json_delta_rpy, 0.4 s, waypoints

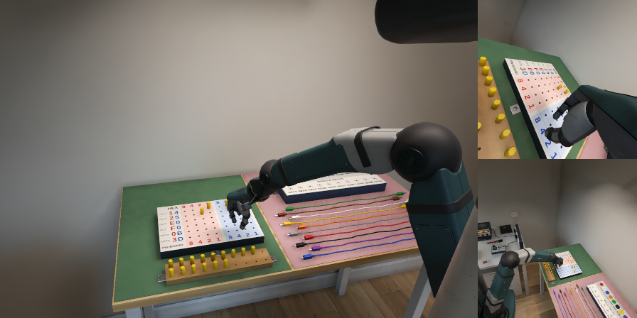R 508 366 87, 0 0 -100, 79 62 0, 10, tips 15 29 124, 15 65 125, 7 43 74. Camera -274 411 692, 89 -5 -45, -4 -100 3

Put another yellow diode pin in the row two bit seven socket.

{"arm": {"position": {"x": -93.4, "y": 30.7, "z": -8.7}, "rotation": {"roll": 0.1, "pitch": 0.0, "yaw": 8.7}, "grip": 0.11, "thumb": {"thumb_x": 0.2, "thumb_y": 0.9, "thumb_z": -0.1}, "index": {"index_x": -0.4, "index_y": 0.9, "index_z": 0.2}, "middle": {"middle_x": -0.1, "middle_y": 0.1, "middle_z": -0.6}}}
